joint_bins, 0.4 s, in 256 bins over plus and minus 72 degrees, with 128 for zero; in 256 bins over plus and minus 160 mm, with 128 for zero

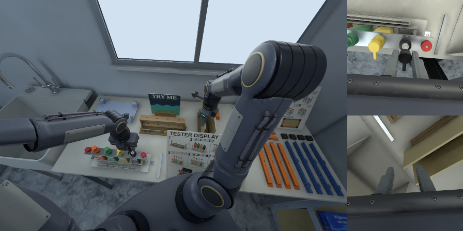R joints -22 16 -51 117 -8 44 -52, 349 -362 212, 0 0 -100, 50 -87 0, 42. L joints -16 35 17 114 -37 49 29, 373 45 193, 1 1 -100, -50 -86 -1, 23. Torso joints 591. Base. Head -25 52. Camera 40 -33 798, 56 -26 -79, -42 -91 0

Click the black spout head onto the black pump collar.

128 128 128 128 128 128 128 96 129 130 128 128 128 127 128 35 128 128 128 128 128 128
